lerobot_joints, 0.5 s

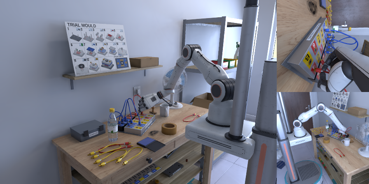R joints 26 54 91 -80 -68 -3, 752 -98 69, 77 9 -63, -11 99 0, 0, tips 24 55 154, 26 79 156, 9 64 89, -15 61 79, -31 59 73. Torso joints 554. Base. Camera -312 1085 641, 65 -71 -25, -74 -68 0
{"j1.pos": 25.8, "j2.pos": 53.7, "j3.pos": 90.6, "j4.pos": -79.9, "j5.pos": -68.4, "j6.pos": -3.0, "grip.pos": 0, "thumb_x.pos": 24.5, "thumb_y.pos": 55.3, "thumb_z.pos": 153.6, "index_x.pos": 26.1, "index_y.pos": 78.8, "index_z.pos": 155.7, "middle_x.pos": 9.4, "middle_y.pos": 64.2, "middle_z.pos": 88.7, "ring_x.pos": -14.6, "ring_y.pos": 61.1, "ring_z.pos": 79.4, "little_x.pos": -30.9, "little_y.pos": 59.2, "little_z.pos": 72.6, "t1.pos": 554.1, "forward.pos": 0.0, "left.pos": 0.0, "turn_left.pos": 0.0}

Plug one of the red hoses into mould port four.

{"j1.pos": 25.9, "j2.pos": 53.0, "j3.pos": 91.3, "j4.pos": -80.0, "j5.pos": -68.3, "j6.pos": -3.6, "grip.pos": 0, "thumb_x.pos": 29.8, "thumb_y.pos": 84.1, "thumb_z.pos": 135.8, "index_x.pos": 33.1, "index_y.pos": 49.2, "index_z.pos": 136.5, "middle_x.pos": 9.4, "middle_y.pos": 64.2, "middle_z.pos": 88.6, "ring_x.pos": -15.0, "ring_y.pos": 61.7, "ring_z.pos": 78.9, "little_x.pos": -30.1, "little_y.pos": 58.9, "little_z.pos": 73.2, "t1.pos": 554.6, "forward.pos": 0.0, "left.pos": 0.0, "turn_left.pos": 0.0}
